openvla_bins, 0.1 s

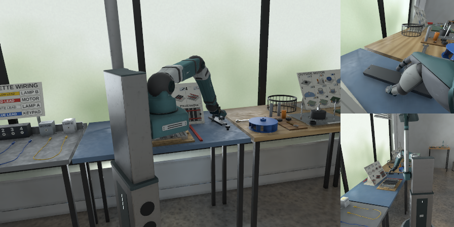R 329 44 1809, -16 57 80, 94 -14 29, 38, tips 15 10 125, 15 84 126, 6 44 74. Base. Camera 573, -6 -96 -27

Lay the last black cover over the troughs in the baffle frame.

128 128 128 128 128 128 80 128 131 128 128 126 128 128 128 128 128 128 128
